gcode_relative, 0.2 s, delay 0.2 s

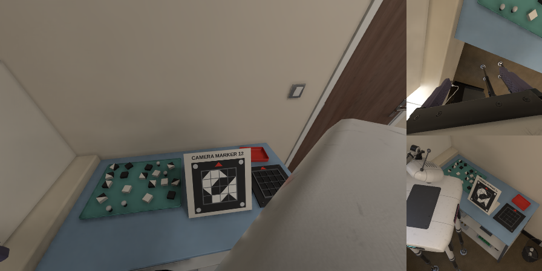R 551 262 328, 0 0 -100, 4 -100 0, 110. Base. Head -40 37. Camera 236 -56 676, 61 -52 -60, -65 -76 0

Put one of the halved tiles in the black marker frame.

G91 G1 X35.2 Y-35.7 Z-19.2 A0.2 B-0.4 C1.7 S110.0
